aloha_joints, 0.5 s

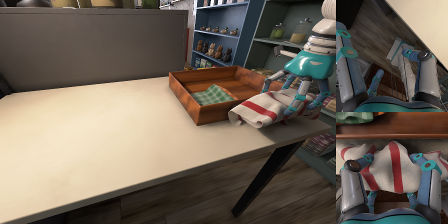R joints 30 114 -65 131 -98 47 4, 253 -493 102, 6 -2 -100, -87 -50 -5, 96, tips 0 -55 123, 53 0 123, 0 54 123, -57 0 123. L joints 106 91 -123 132 -89 58 35, 323 364 160, 1 -1 -100, 95 -32 1, 58, tips 0 35 123, 97 0 108, 0 -36 123, -96 0 108. Torso joints 528. Base. Head -31 35. Camera 151 -46 289, 69 -43 -58, -52 -85 0
[1.850, 1.589, -2.154, 2.302, -1.547, 1.018, 0.615, 0.46, 0.000, 0.035, 0.123, 0.097, 0.000, 0.108, 0.000, -0.036, 0.123, -0.096, 0.000, 0.108, 0.518, 1.988, -1.140, 2.281, -1.703, 0.815, 0.074, 0.76, 0.000, -0.055, 0.123, 0.053, 0.000, 0.123, 0.000, 0.054, 0.123, -0.057, 0.000, 0.123, 0.528, 0.000, 0.000, 0.000, -0.549, 0.618]

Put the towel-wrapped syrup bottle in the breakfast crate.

[1.850, 1.590, -2.154, 2.302, -1.548, 1.017, 0.615, 0.46, 0.000, 0.035, 0.123, 0.096, 0.000, 0.109, 0.000, -0.036, 0.123, -0.096, 0.000, 0.109, 0.555, 2.072, -1.103, 2.300, -1.574, 0.846, -0.009, 0.63, 0.000, -0.038, 0.123, 0.028, 0.000, 0.121, 0.000, 0.031, 0.122, -0.030, 0.000, 0.121, 0.528, 0.000, 0.000, 0.001, -0.549, 0.618]
